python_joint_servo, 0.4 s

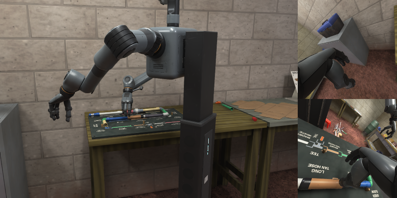R joints 46 52 -77 83 -68 57 83, 419 -93 70, -1 0 -100, -45 89 1, 56, tips 17 10 123, 27 83 125, 6 83 124, -13 40 66. L joints -59 83 17 128 30 -31 58, 387 454 184, 0 1 -100, -99 -14 0, 56, tips 16 -11 123, 27 -83 124, 6 -83 124, -13 -40 67. Torso joints 783. Base. Camera -592 1168 543, 54 -81 -23, -83 -56 0
right.servo_j([0.797, 0.905, -1.350, 1.442, -1.180, 0.989, 1.454])
right.gripper.move(0.056)
right.move_thumb(0.017, 0.010, 0.123)
right.move_index(0.027, 0.083, 0.125)
right.move_middle(0.006, 0.083, 0.124)
right.move_ring(-0.013, 0.040, 0.066)
left.servo_j([-1.032, 1.447, 0.296, 2.234, 0.517, -0.538, 1.019])
left.gripper.move(0.056)
left.move_thumb(0.016, -0.011, 0.123)
left.move_index(0.027, -0.083, 0.124)
left.move_middle(0.006, -0.083, 0.124)
left.move_ring(-0.013, -0.040, 0.067)
torso.move(0.783)
base.move(0.000, 0.000, 0.000)

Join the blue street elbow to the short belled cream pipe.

right.servo_j([0.796, 0.908, -1.350, 1.448, -1.182, 0.986, 1.455])
right.gripper.move(0.057)
right.move_index(0.027, 0.084, 0.124)
right.move_ring(-0.013, 0.041, 0.066)
left.servo_j([-1.031, 1.446, 0.295, 2.234, 0.515, -0.538, 1.019])
left.move_middle(0.006, -0.084, 0.124)
base.move(-0.047, 0.005, -0.240)
